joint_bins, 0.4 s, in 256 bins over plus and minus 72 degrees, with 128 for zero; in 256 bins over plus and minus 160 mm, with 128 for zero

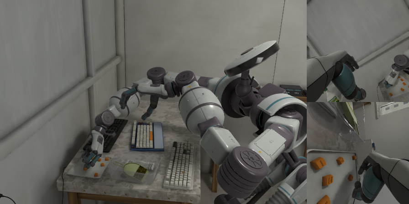R joints -52 128 70 91 126 -21 -99, 900 -204 38, 70 7 -71, -10 100 0, 14, tips 24 34 134, 26 82 136, 8 55 93. L joints 127 43 -66 132 45 -80 67, 677 -3 384, 49 -19 -85, -80 30 -52, 77, tips 21 -9 153, 30 -107 154, 6 -107 154. Torso joints 288. Base. Camera 925 1209 873, -25 -91 -34, -97 26 1

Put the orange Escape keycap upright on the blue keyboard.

153 147 95 124 114 124 195 31 128 128 128 128 128 128 128 128 128 128 128 128 128 128 128 128 167 128 128 128 128 128 128 128 128 128 128 128 128 128
